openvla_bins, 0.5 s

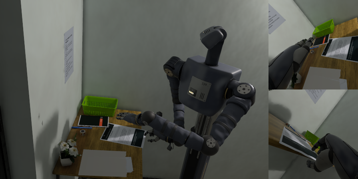R 91 333 1682, -73 39 56, -52 -85 -10, 18, tips 15 23 124, 15 69 125, 6 43 74, -10 40 66, -22 40 59. L -23 223 1388, -25 76 60, 54 62 -57, 30, tips 55 -104 74, 27 -143 97, 5 -153 102, -17 -145 97, -39 -121 88. Camera 1853, 11 -90 -43

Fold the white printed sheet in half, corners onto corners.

127 133 130 130 123 138 53 128 128 128 128 128 128 128 128 128 128 128 128 128 128 128 128 128 128 128 128 128 79 128 128 128 128 128 128 128 128 128 128 128 128 127 127 126
